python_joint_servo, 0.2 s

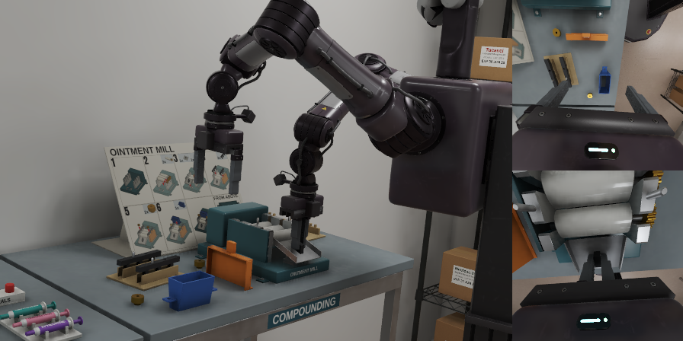R joints 107 9 -119 107 -60 8 18, 390 -1 79, 0 0 -100, -20 -98 0, 12. L joints 143 46 -138 110 -73 30 -142, 459 272 251, 0 -1 -100, -96 27 0, 110. Torso joints 803. Base. Camera -428 1528 549, 52 -84 -17, -84 -54 8
right.servo_j([1.865, 0.155, -2.080, 1.870, -1.047, 0.140, 0.309])
right.gripper.move(0.012)
left.servo_j([2.500, 0.806, -2.416, 1.921, -1.272, 0.522, -2.480])
left.gripper.move(0.110)
torso.move(0.803)
base.move(0.000, 0.000, 0.000)

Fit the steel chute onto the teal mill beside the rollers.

right.servo_j([1.859, 0.150, -2.082, 1.864, -1.044, 0.135, 0.307])
right.gripper.move(0.008)
